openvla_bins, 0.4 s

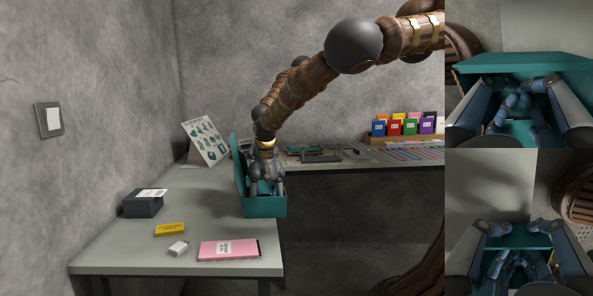R 173 146 1121, 6 100 4, 61 0 -79, 60, tips 0 -33 179, 36 0 179, -1 47 179, -46 2 179. L 160 205 1001, 5 97 25, -78 20 -59, 17, tips 0 17 172, 18 -1 173, -3 -20 173, -21 -2 174. Base. Camera 1236, -8 -97 -21

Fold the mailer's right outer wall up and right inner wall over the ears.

128 129 130 121 127 129 78 128 126 128 123 128 128 128 128 128 128 128 128 128 128 128 128 128 128 39 128 127 127 126 128 127 128 131 127 131 129 127 128 128 128
